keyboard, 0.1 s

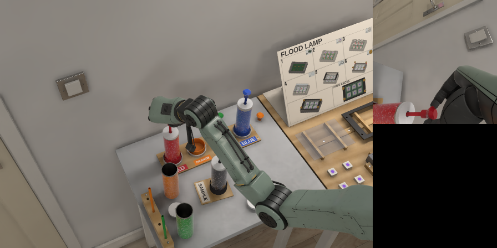R -84 1096 873, 10 85 52, -97 -4 26, 13, tips 20 33 149, 21 75 150, 8 54 75, -13 52 68. Camera 1339, -2 79 61, 100 2 0

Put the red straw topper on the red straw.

> f2 x13
